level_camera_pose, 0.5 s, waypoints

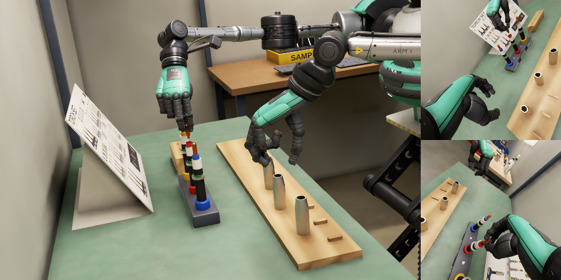R -97 335 1109, 0 100 0, -3 0 -100, 0, tips 15 39 124, 24 55 125, 6 53 125, -10 42 58, -22 41 53. L 83 340 851, 0 100 -1, 95 -1 -31, 34, tips 15 -22 124, 24 -71 125, 6 -71 125, -10 -40 66, -21 -39 59. Base. Camera 519, -4 32 95, 99 12 0
R476584527500600500497500400000t500500500i500500500m500500500r500500500l500500500 L521585463500600499595499469034t500500500i500500500m500500500r500500500l500500500 B500500500

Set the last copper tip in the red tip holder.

R476586528497600499497499400000t500506498i499497499m500498499 Lr500499499l500500499
